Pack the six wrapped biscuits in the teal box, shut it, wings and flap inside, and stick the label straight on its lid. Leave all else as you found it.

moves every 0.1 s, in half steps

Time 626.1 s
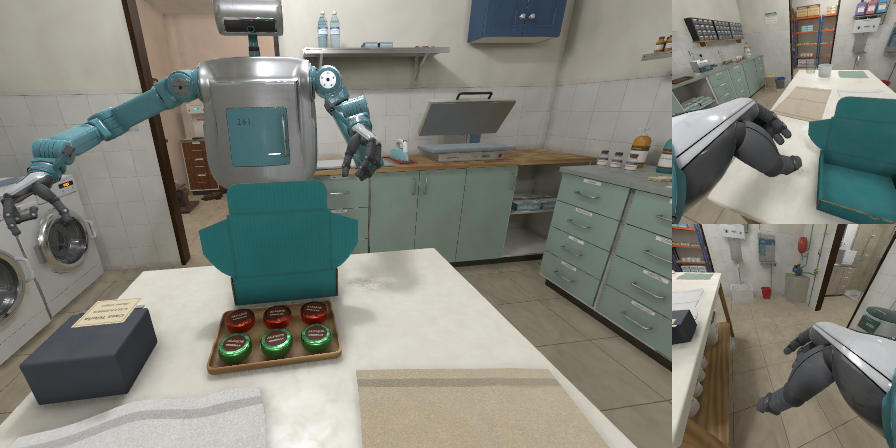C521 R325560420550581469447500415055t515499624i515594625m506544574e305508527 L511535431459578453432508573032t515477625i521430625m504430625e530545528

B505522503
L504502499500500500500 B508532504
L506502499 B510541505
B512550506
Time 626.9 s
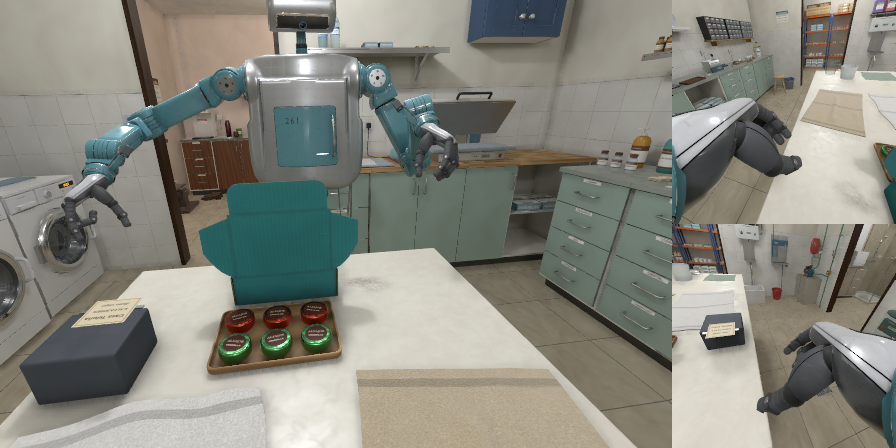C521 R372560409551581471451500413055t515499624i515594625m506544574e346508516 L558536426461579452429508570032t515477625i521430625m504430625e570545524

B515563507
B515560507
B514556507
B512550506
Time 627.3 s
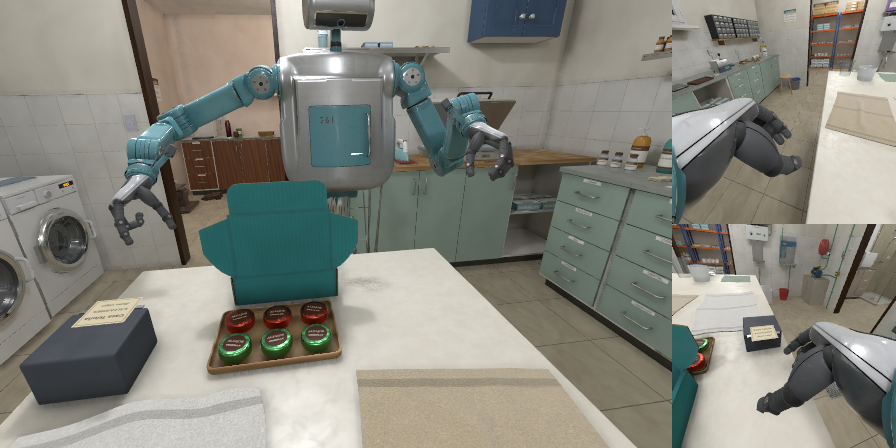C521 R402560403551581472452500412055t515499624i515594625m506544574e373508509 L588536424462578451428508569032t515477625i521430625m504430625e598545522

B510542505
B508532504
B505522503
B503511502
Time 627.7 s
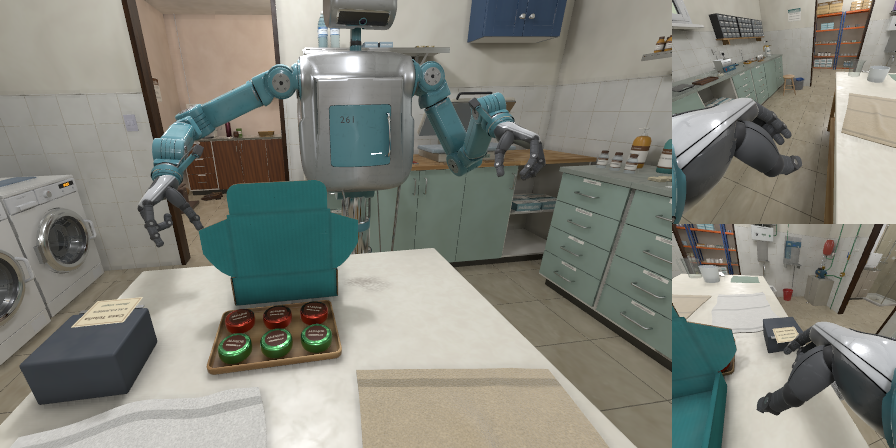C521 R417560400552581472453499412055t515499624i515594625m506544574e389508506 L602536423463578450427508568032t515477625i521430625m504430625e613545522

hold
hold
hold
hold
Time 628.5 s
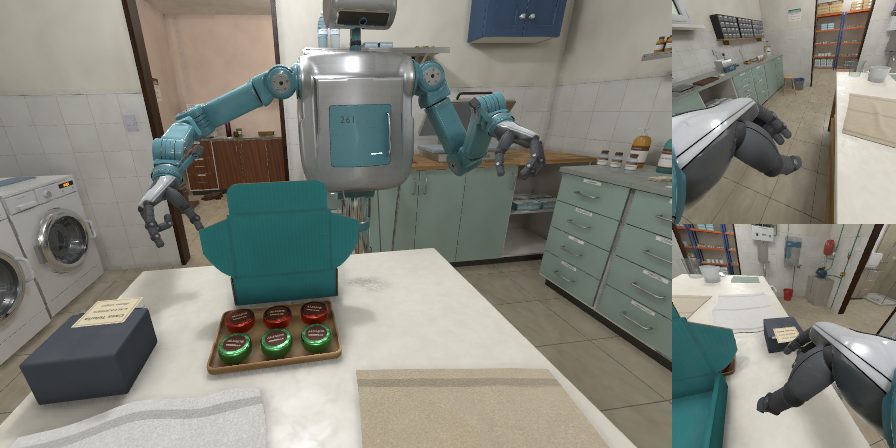C521 R416560400552581472453500411055t515499624i515594625m506544574e390508506 L602536423463579450427508568032t515477625i521430625m504430625e614545522

R500510500e504518501 L500510500e486518497
R500528500e505542503 L500528500e473540493
R500544500e507560504 L500546500e467558494
R500554498e510568502 L500554498e467562494
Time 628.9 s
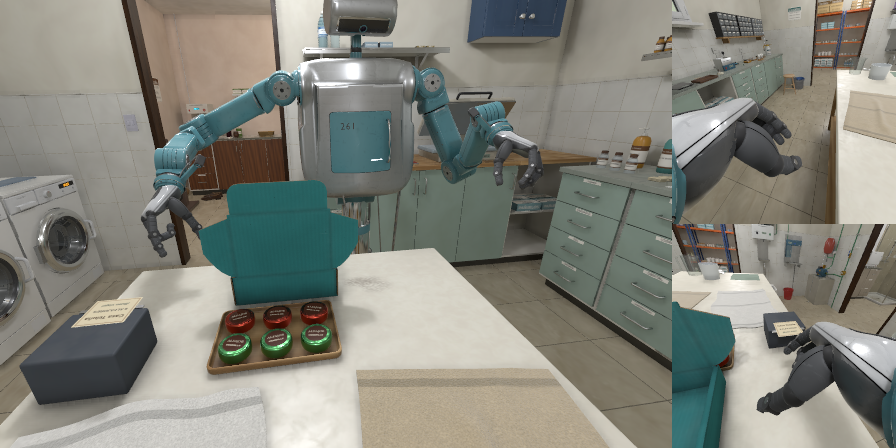C521 R416567400552581472453500411055t515499624i515594625m506544574e391515506 L602543423463579450427508568032t515477625i521430625m504430625e609552521

R500554498e512570503 L500554498e466560496
R500548500e512564503 L500548500e470556495
R500538502e507558504 L500538502e474552487
R500522500e505550505 L500522502e478544480
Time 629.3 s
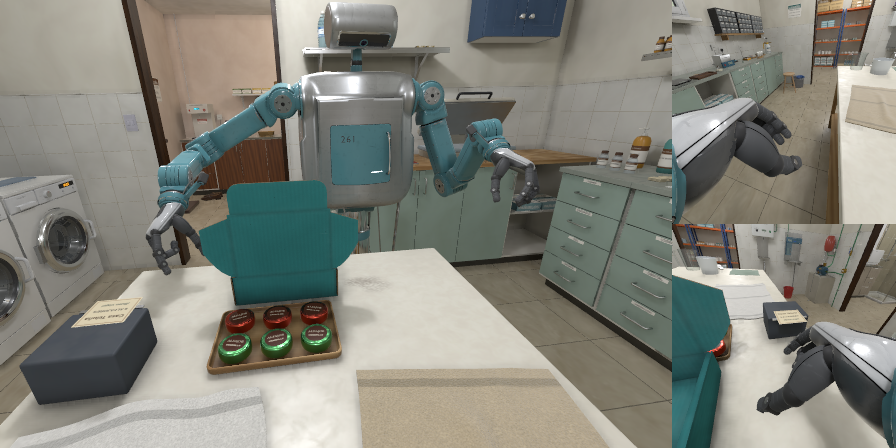C521 R416576400552581472453500412055t515499624i515594625m506544574e393529507 L602552423463579450427508568032t515477625i521430625m504430625e603564520

Re505532503 Le484524484
hold
hold
hold
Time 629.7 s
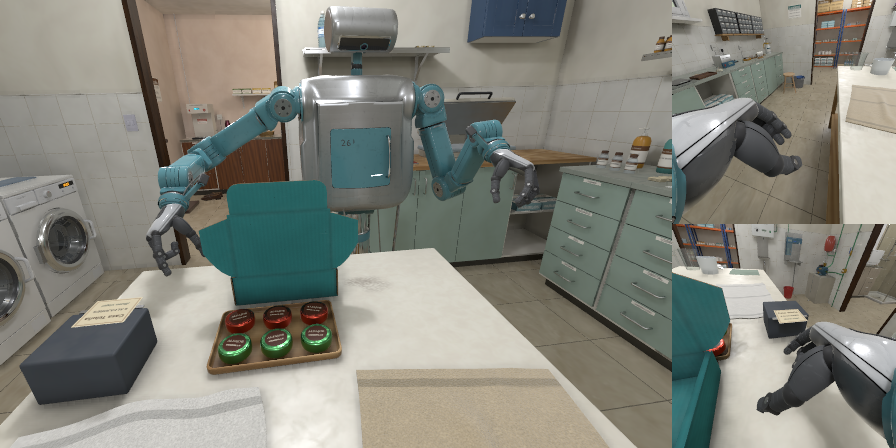C521 R417576400552581472453499411055t515499624i515594625m506544574e394533507 L602552424463578450427509568032t515477625i521430625m504430625e601567518

hold
R517512498500484500500
R533520498500468500500
R540526498500462500500
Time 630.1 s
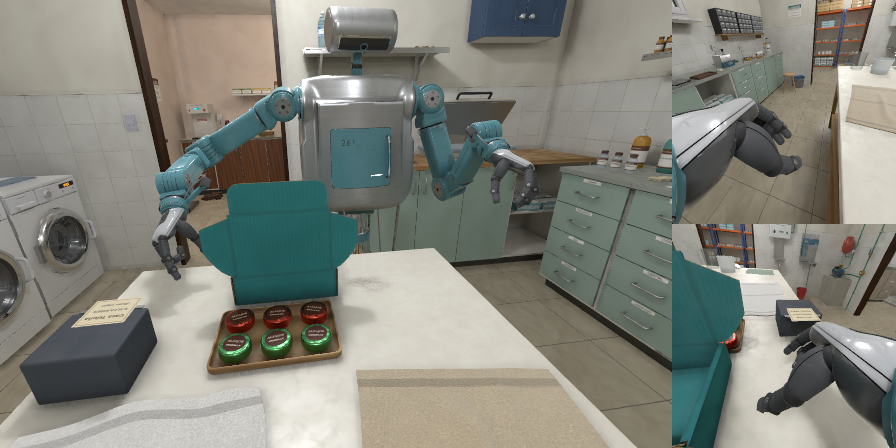C521 R421579400555581480467500406055t515499624i515594625m506544574e393532505 L602552423463579450427509568032t515477625i521430625m504430625e601567518

R542526498500462500500
R542526498500462500500
R544524499500462500500
R544526497500460500500
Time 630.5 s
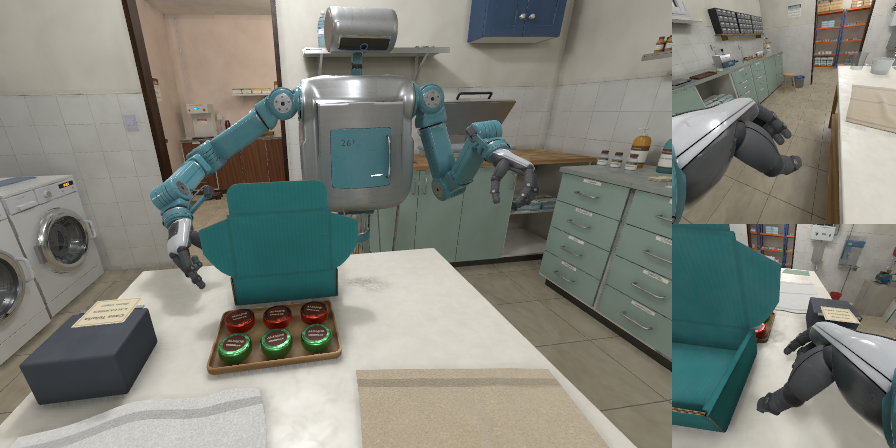C521 R430584400559581496494500400055t515499624i515594625m506544574e397535498 L602552423463579450427509568032t515477625i521430625m504430625e601567518

R544524497500462500500
R546518499500470500500
R547512503500482500500
R544508505500492500500
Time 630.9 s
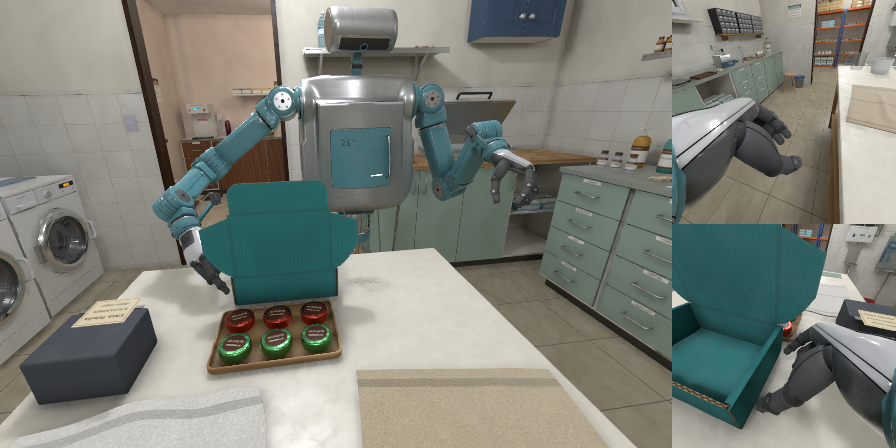C521 R440588401558581507512500401055t515499624i515594625m506544574e402540492 L602552423463579450427509568032t515477625i521430625m504430625e601567518

R540504504
R546500505
R558500508
R571500512 L500500500
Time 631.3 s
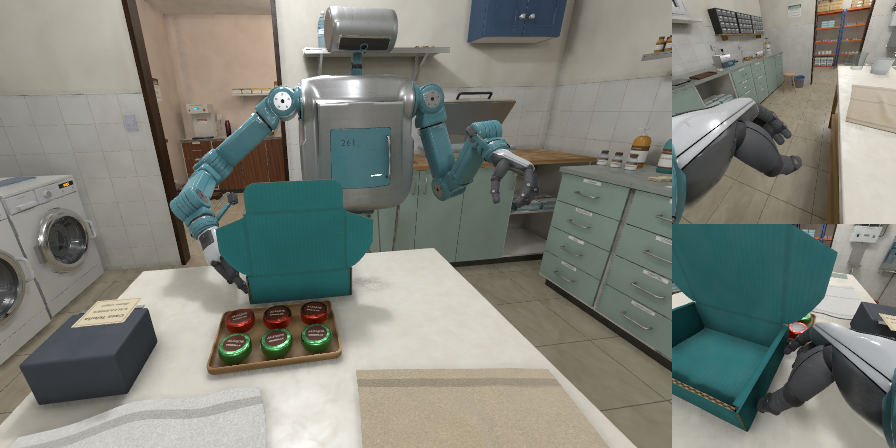C521 R450588402558581507513500401055t515499624i515594625m506544574e403542492 L602552423463579450427509568032t515477625i521430625m504430625e601567518

R580500512
R584500511
R586500511
R588500512
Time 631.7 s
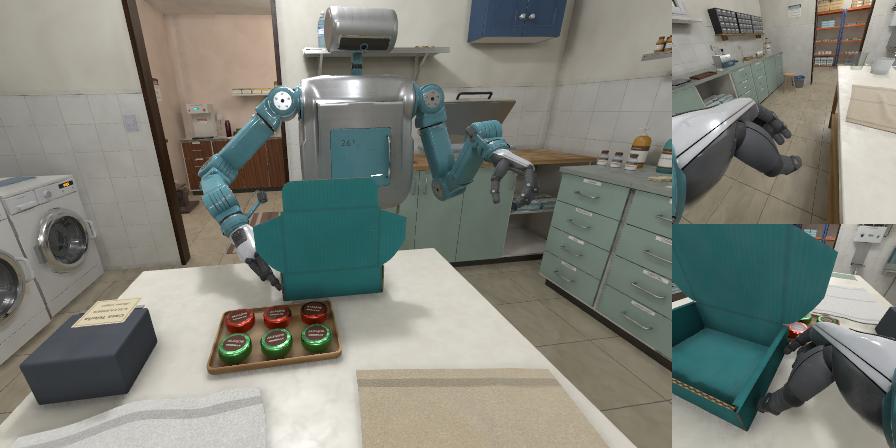C521 R468588404558581507513500401055t515499624i515594625m506544574e407545491 L602552423463579450427509568032t515477625i521430625m504430625e601567518

R588500512
R586500511
R585500513
R585500513
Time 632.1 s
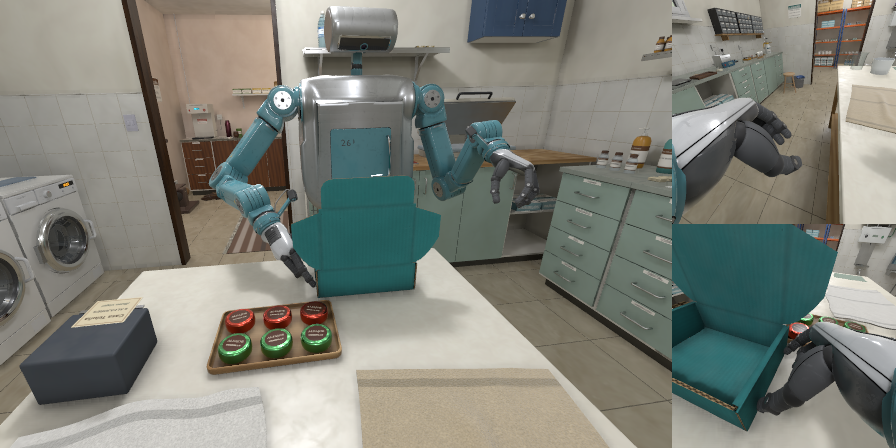C521 R486588407558581507513500401055t515499624i515594625m506544574e415552489 L602552423463579450427509568032t515477625i521430625m504430625e601567518

R585500513
R580500510
R570500509
R556500508
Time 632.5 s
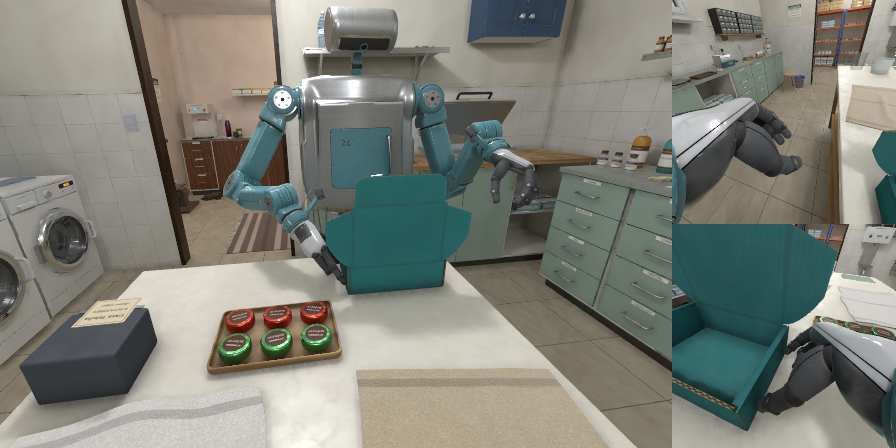C521 R502588409558581507513500401055t515499624i515594625m506544574e425558487 L602552423463579450427508568032t515477625i521430625m504430625e601567518

R536498505
R492490498500502500500
R452482492500508498500
R443476490500520498500
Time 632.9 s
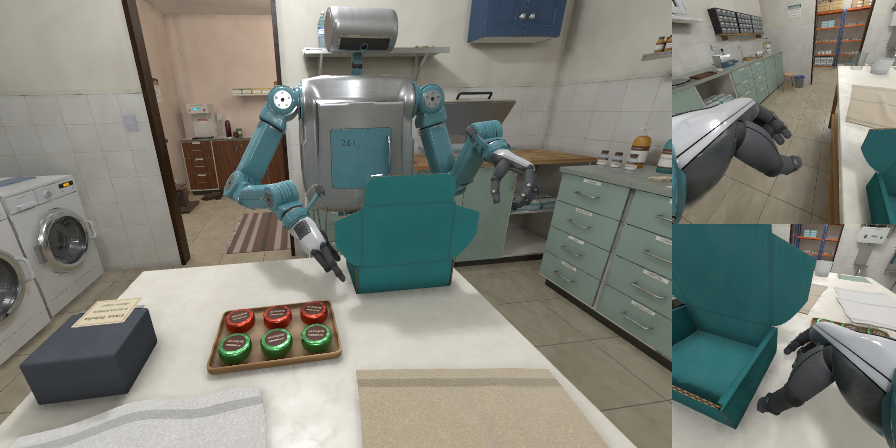C521 R499586408559581505508500400055t515499624i515594625m506544574e426558487 L602552423463578450427508568032t515477625i521430625m504430625e601567518

R453472490500530498500
R461470490499538496500
R462472488499540496500
R462472488499538498500
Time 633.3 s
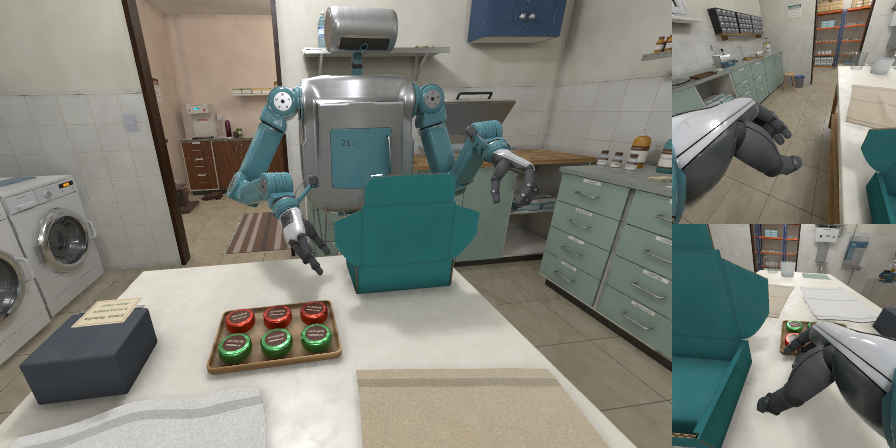C521 R490579405560579488482499402055t515499624i515594625m506544574e425560493 L602552423463578450427508568032t515477625i521430625m504430625e601567518

R464472489499538498500
R464472489499538498500
R464472489499540496500
R464470489499540496500
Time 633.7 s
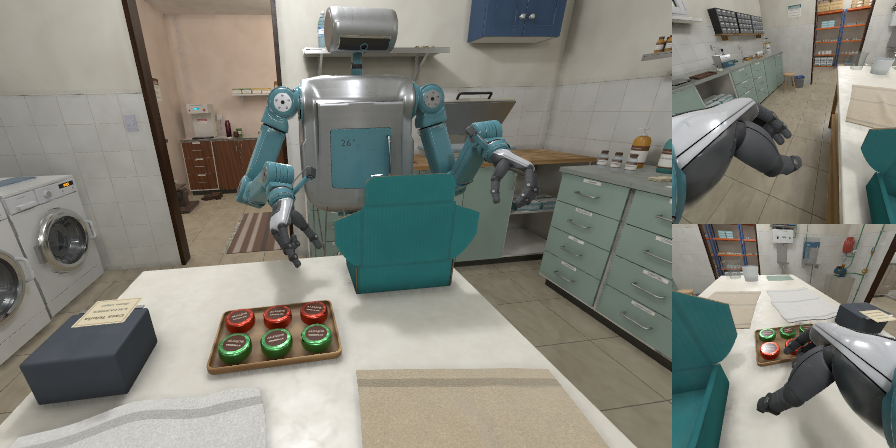C521 R482573402557577471455500411055t515499624i515594625m506544574e430563497 L602552423463579450427508568032t515477625i521430625m504430625e601567518

R468472490500536498500
R479484493500522500500
R493494496
R500500500500502500500
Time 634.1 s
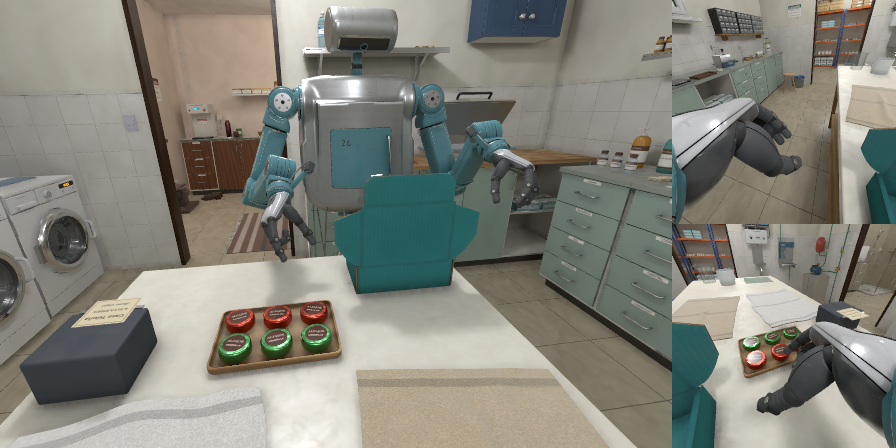C521 R478570401553577463443500418055t515499624i515594625m506544574e434565497 L602552423463579450427508568032t515477625i521430625m504430625e601567518

hold
hold
R492506457t500505500i500495500
R483514413500502500500
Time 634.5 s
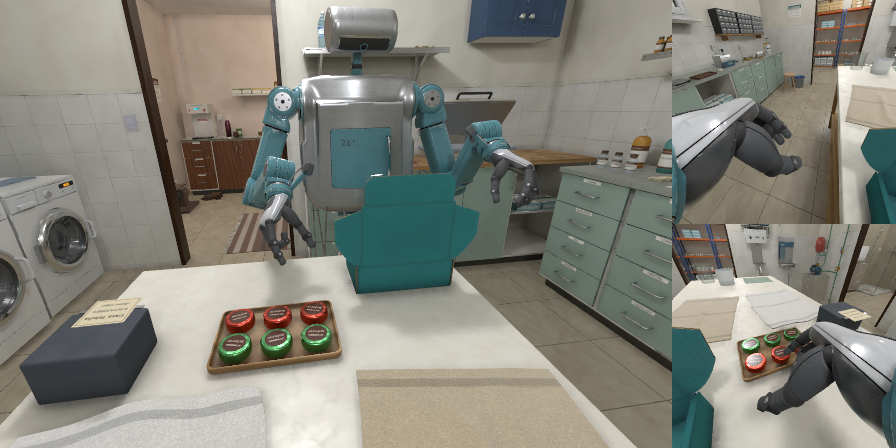C521 R477571395553577463443500418051t515501624i515591625m506544574e435565495 L602552424463578450427509568032t515477625i521430625m504430625e601567518

R477518393500504500500t500505500i500495500e512478429
R479518394500506500500t500505500i500495500e514474427
R479516396t500501500i500499500
R479516396500504500500t500508500i500492500m500500499
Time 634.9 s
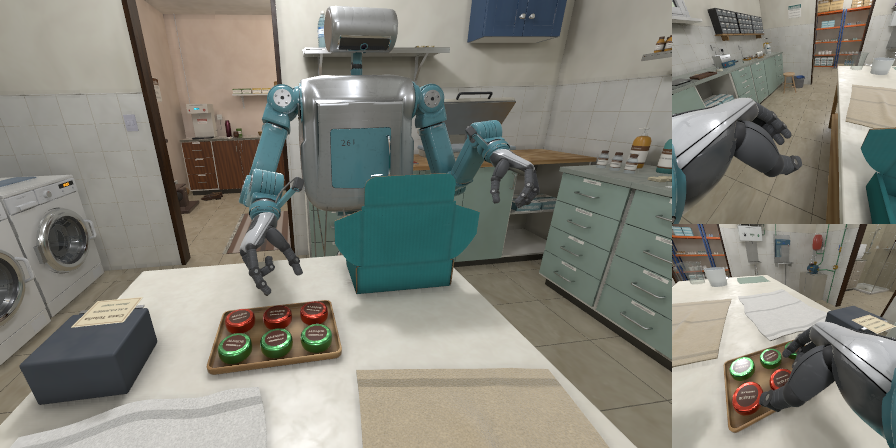C521 R473575373552577462441501420045t516506624i515587625m506544574e438560480 L602552423463579450427509568032t515477625i521430625m504430625e601567518

R477518395498506500500t500502500i500499500m500499500
R479516402t500505500i500495500
R487510437t500499500i500502500
R496502476500502502500
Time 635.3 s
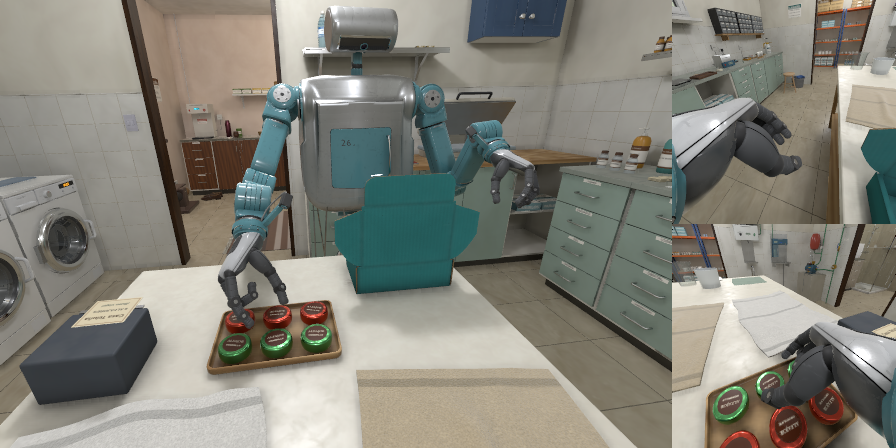C521 R469578357551576461439501421039t515510624i515583625m506543574e443552466 L602552423463579450427508568032t515477625i521430625m504430625e601567518

hold
hold
Rm500501500
hold
R500504500
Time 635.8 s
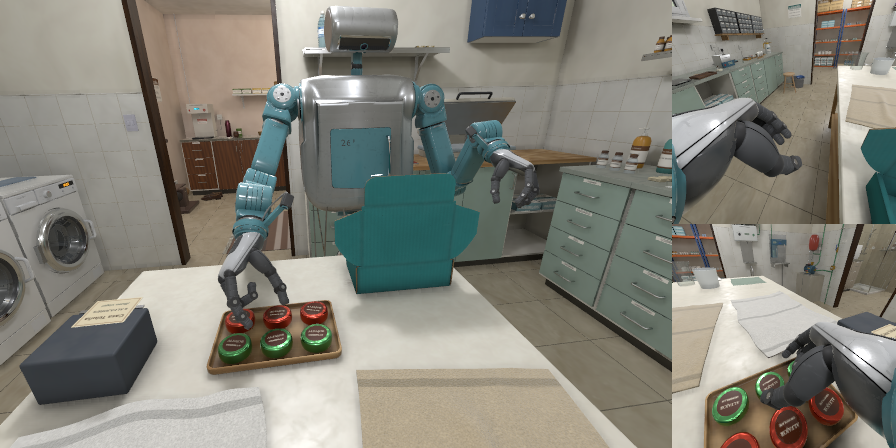C521 R469577357550577460438500421041t516508624i515585625m506544574e444552466 L602552423463579450427508568032t515477625i521430625m504430625e601567518

R503518497
R508532492
R511540490
R510540492
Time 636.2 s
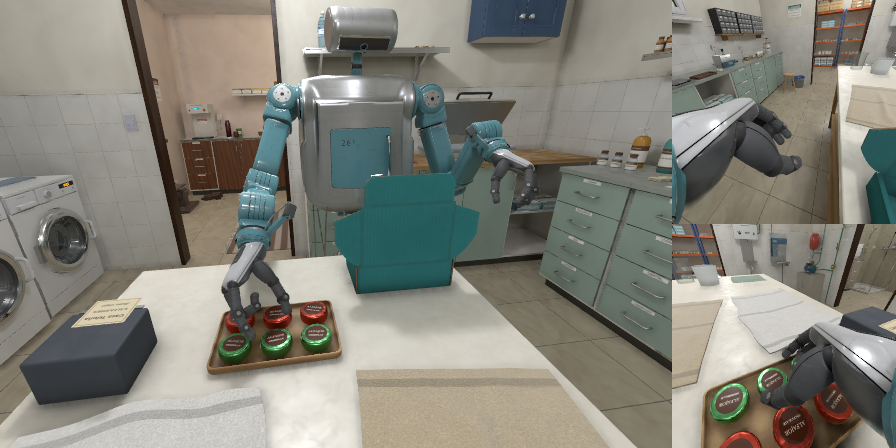C521 R471583355550577460438500421041t516508624i515585625m506544574e446552465 L602552423463579450427508568032t515477625i521430625m504430625e601567518

R512540493
R510538492
R505524495
R502508499
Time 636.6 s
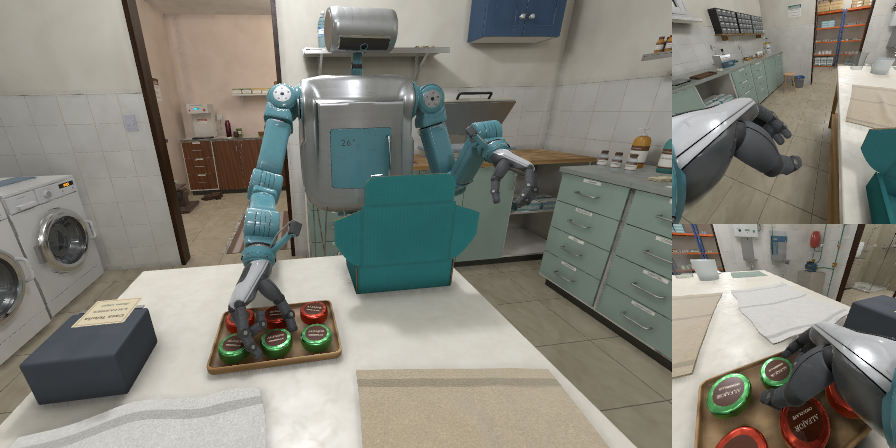C521 R473590354550577460438500421041t516508624i515585625m506544574e449552464 L602552423463579450427508568032t515477625i521430625m504430625e601567518

hold
R500500500
hold
Rt500504500i500495500
hold
Rt500504500i500495500
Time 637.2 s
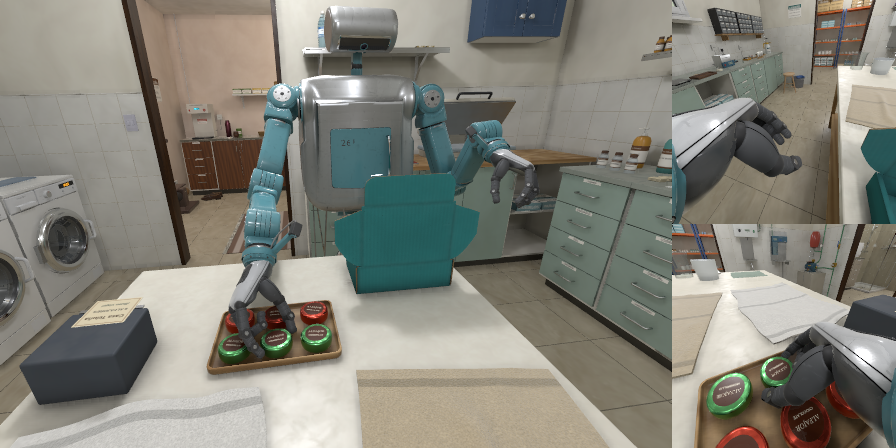C521 R473590354550577460438500421035t516512624i515580625m506544574e449552464 L602552423463579450427508568032t515477625i521430625m504430625e601567518

Rt500504500i500495500
Ri500495500
Rt500499500i500499500
Rt500504500i500496500m500500499
Rt500509499i500492499m500500497
Rt501512498i501489498
Rt500511499m500500497
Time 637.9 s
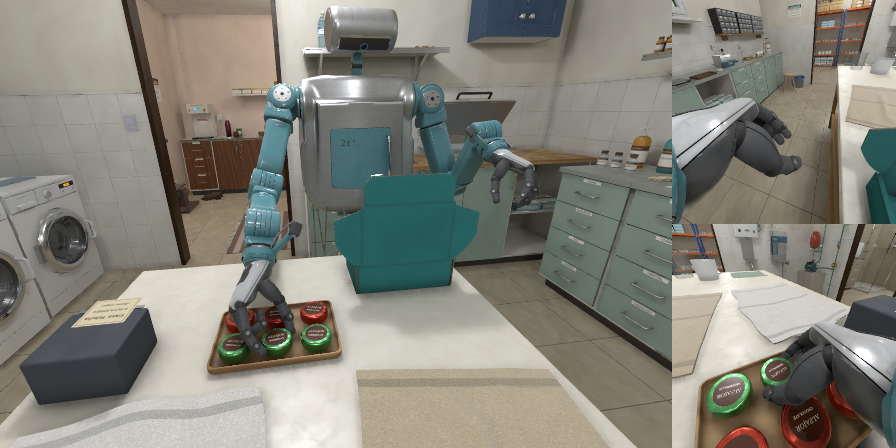C521 R473590354550577460438500421031t516514624i515577625m506544572e449552464 L602552423463579450427508568032t515477625i521430625m504430625e601567518

R500480500t500513498i501487498m500500497
R500446500t500513499m500500497
R502424515m500500497
R508428543m500500497e473516526
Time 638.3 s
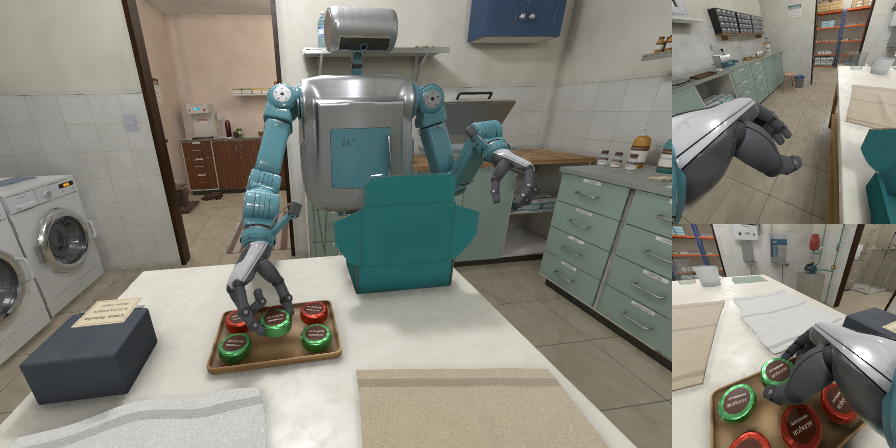C521 R473579356550577460438500422030t515515624i515576625m506544568e448552465 L602552423463578450427508568032t515477625i521430625m504430625e601567518

R515448572500502500500e472530547
R518470593m500500497
R521486604
R520490608500502498500m500500497
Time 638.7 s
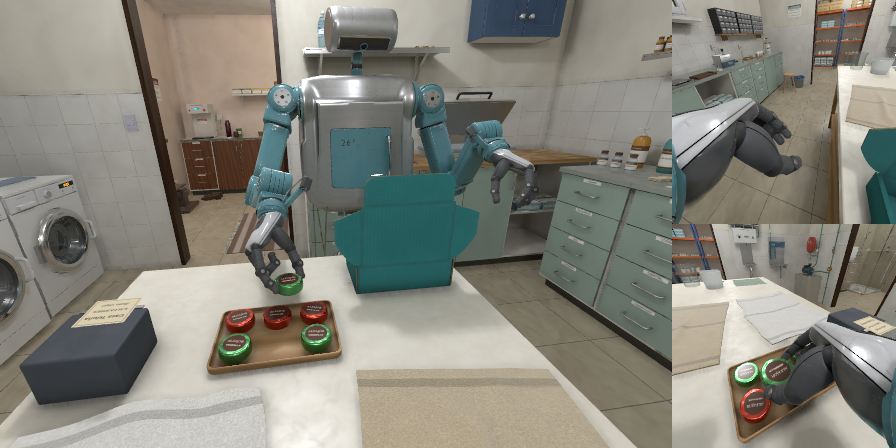C521 R477573376550577459437499422030t515515625i515576625m506544565e443559477 L602552423463578450427508568032t515477625i521430625m504430625e601567518

R522490609
R527492608502502500500
R540492603502502500500e506526565
R557494593e523522555
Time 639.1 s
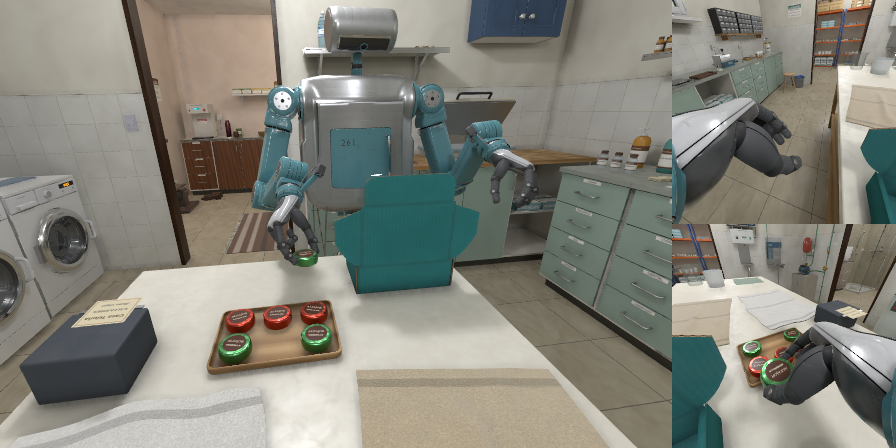C521 R484571397549576458435500424030t515515625i515576625m506544563e443566492 L602552423463578450427508568032t515477625i521430625m504430625e601567518

R576496575500502500500e540518537
R594498552500504500500e538508503
R605502532e529496468
R610502521e528486447
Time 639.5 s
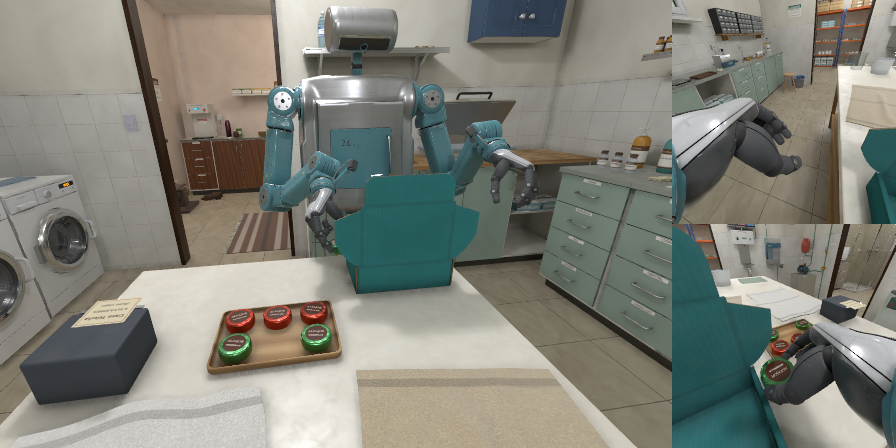C521 R504571407548576457434500425030t515515625i515576625m506544563e450568494 L602552423463579450427509568032t515477625i521430625m504430625e601567518

R610504515502502500500e534482436
R610502513e545478435
R608502513500502500500e565482454
R608502513e584486478
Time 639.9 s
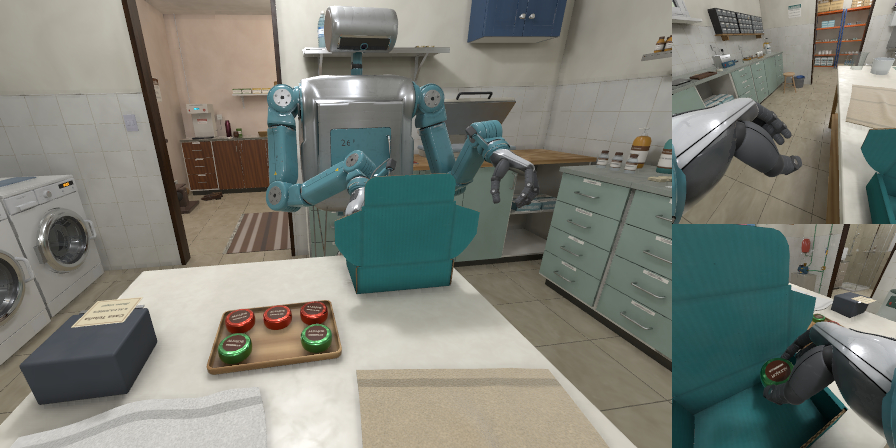C521 R526571410547577456432499426030t515515625i515576625m506544563e460564482 L602552423463579450427509568032t515477625i521430625m504430625e601567518

R612502514500502498500e586482478
R612500514e576468461
R584500511e553468460
R540500506e526482478
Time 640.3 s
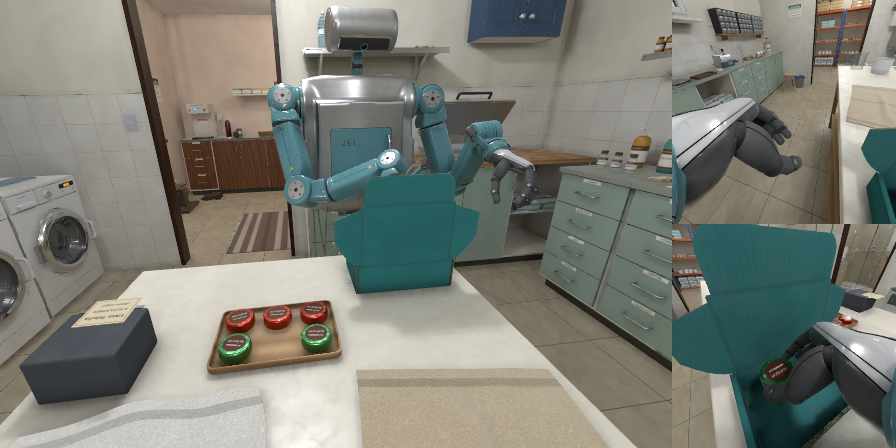C521 R546571412547576456432500427030t515515625i515576625m506544563e475559476 L602552423463579450427508568032t515477625i521430625m504430625e601567518

R510500502
hold
hold
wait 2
R498500500
